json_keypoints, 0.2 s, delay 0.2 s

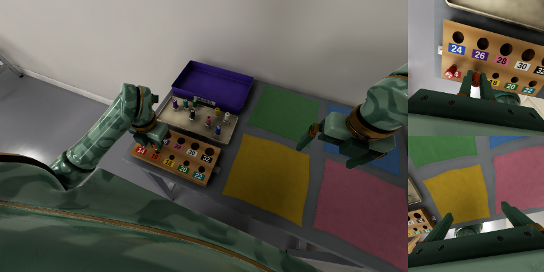R 411 -182 182, 0 0 -100, -1 -100 0, 110. L 310 281 69, 0 0 -100, 0 -100 0, 18. Base. Camera 121 26 578, 48 20 -86, 39 -92 0
{"right": {"points": [411.3, -181.4, 301.9, 411.8, -116.7, 181.8, 410.8, -246.7, 182.1]}, "left": {"points": [310.6, 280.5, 188.7, 310.2, 262.1, 68.7, 310.1, 299.6, 68.8]}, "base": [0.0, 0.0, 0.000]}

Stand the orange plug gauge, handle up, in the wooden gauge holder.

{"right": {"points": [411.6, -180.9, 301.7, 412.1, -116.4, 181.5, 411.1, -246.4, 182.0]}, "left": {"points": [311.4, 280.6, 183.3, 310.6, 263.7, 63.2, 310.5, 298.3, 63.3]}, "base": [-0.1, 0.1, 0.000]}
